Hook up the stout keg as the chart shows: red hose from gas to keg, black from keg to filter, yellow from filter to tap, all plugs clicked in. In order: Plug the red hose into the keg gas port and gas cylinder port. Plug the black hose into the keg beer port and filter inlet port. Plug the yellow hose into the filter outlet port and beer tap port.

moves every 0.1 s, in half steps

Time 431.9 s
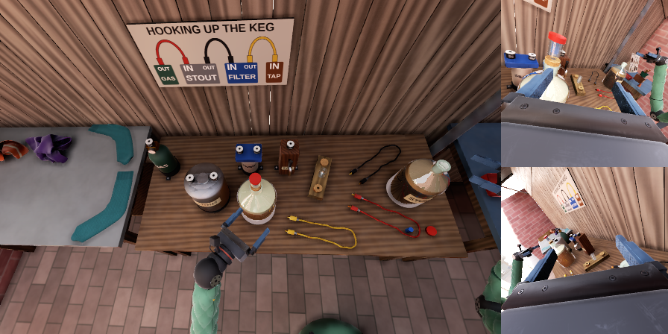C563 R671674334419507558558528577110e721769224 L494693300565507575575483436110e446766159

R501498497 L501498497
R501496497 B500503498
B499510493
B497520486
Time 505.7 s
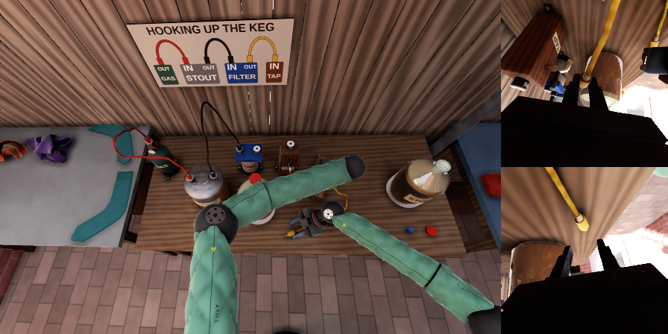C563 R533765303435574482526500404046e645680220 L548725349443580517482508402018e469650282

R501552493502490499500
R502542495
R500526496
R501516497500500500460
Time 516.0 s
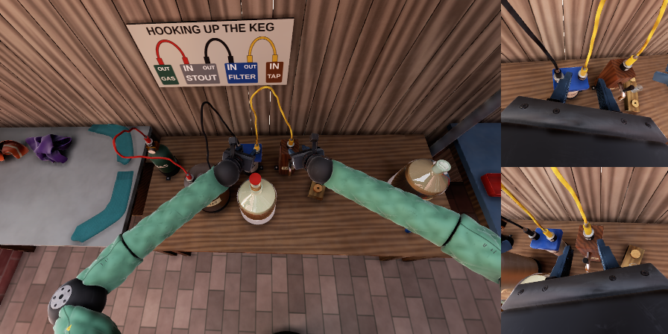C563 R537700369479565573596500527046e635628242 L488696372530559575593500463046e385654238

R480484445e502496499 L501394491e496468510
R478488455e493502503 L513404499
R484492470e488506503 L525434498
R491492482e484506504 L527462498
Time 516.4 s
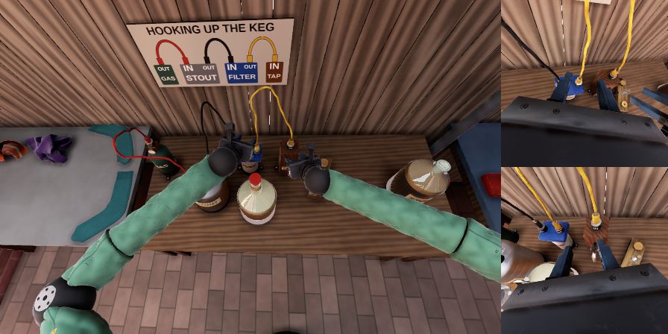C563 R533697360479565573596500527046e638626241 L490677372530559575593500463046e384648240

Re481508506 L517484495
hold
hold
hold
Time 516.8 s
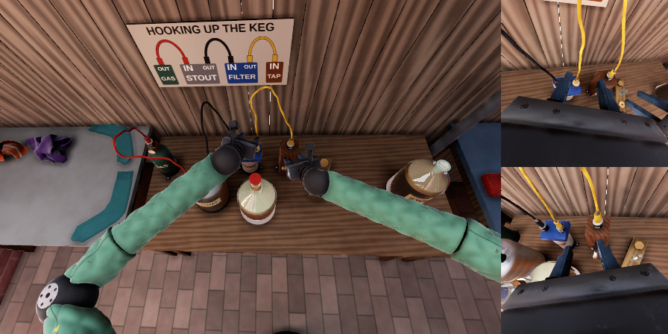C563 R532697360479565573596501527046e638626241 L492676371530559575593500463046e385648241

hold
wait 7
L503496497
hold
hold
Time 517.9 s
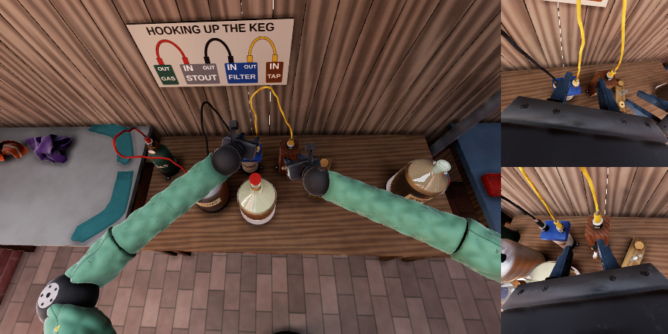C563 R532697360479565573596501527046e638626241 L492676371530559575593500463046e385648241

hold
hold
hold
hold
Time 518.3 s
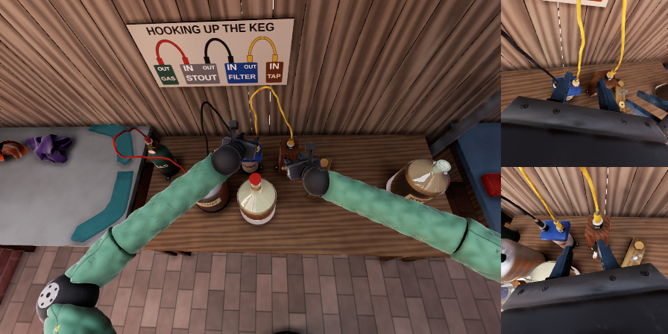C563 R532697360479565573596501527046e638626241 L492676371530559575593500463046e385648241

done
